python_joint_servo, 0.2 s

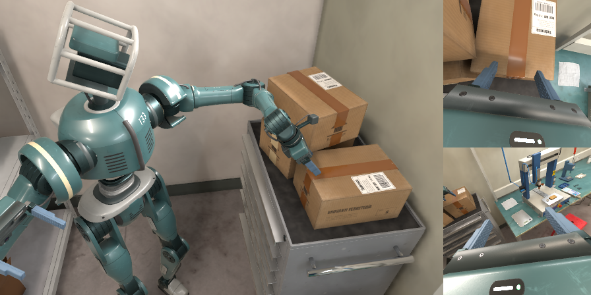R joints -2 54 76 141 -77 94 9, 292 -359 355, 88 34 -34, 37 -93 4, 110. L joints 82 55 -69 103 -130 101 81, 553 357 202, 47 40 -79, 68 -74 3, 77. Torso joints 490. Camera 813 -432 938, -47 59 -65, 79 62 -1
right.servo_j([-0.030, 0.939, 1.321, 2.464, -1.347, 1.638, 0.150])
right.gripper.move(0.110)
left.servo_j([1.434, 0.955, -1.196, 1.792, -2.270, 1.759, 1.409])
left.gripper.move(0.077)
torso.move(0.490)

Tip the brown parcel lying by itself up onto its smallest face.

right.servo_j([-0.030, 0.939, 1.321, 2.464, -1.346, 1.638, 0.150])
left.servo_j([1.423, 0.907, -1.214, 1.709, -2.293, 1.764, 1.435])
